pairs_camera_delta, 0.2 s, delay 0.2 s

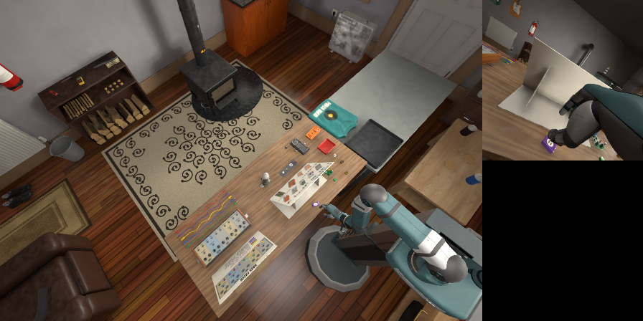R 520 322 1342, -24 26 94, -49 -86 11, 20, tips 15 22 124, 15 72 125, 6 43 74. Base. Camera 1551, -7 -42 -90

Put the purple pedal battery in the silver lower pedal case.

position x=+2 y=-2 z=+14 rotation rx=-1.9 ry=+1.0 rz=+1.3 grip=-1 thumb thumb_x=+0 thumb_y=+0 thumb_z=+0 index index_x=+1 index_y=+0 index_z=+0 middle middle_x=+0 middle_y=+0 middle_z=+0 | base forward=+0 left=+0 turn_left=+0.0
